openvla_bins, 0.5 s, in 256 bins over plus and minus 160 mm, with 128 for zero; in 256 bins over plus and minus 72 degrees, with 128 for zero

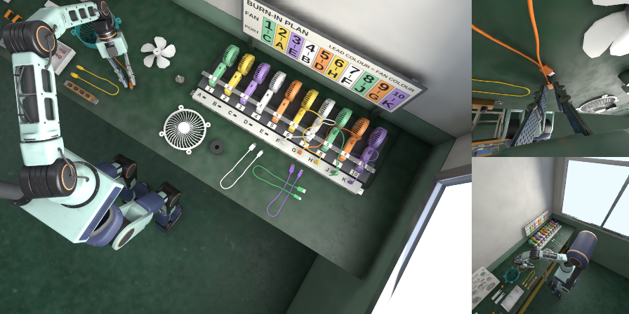R -433 -308 1299, 17 71 68, 96 -26 3, 19. Base. Camera 1232, -1 -20 -98

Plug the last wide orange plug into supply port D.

128 129 130 128 128 128 36 128 128 128
